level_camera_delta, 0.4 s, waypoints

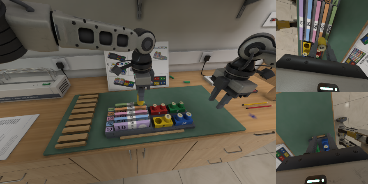R 314 288 279, 0 100 0, 12 0 -99, 33. L 11 283 312, 0 100 0, -12 0 99, 27. Base. Camera 435, 0 65 76, 100 0 0

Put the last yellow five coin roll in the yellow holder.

R500500500500500500500 L570517446500500500473 B500500500
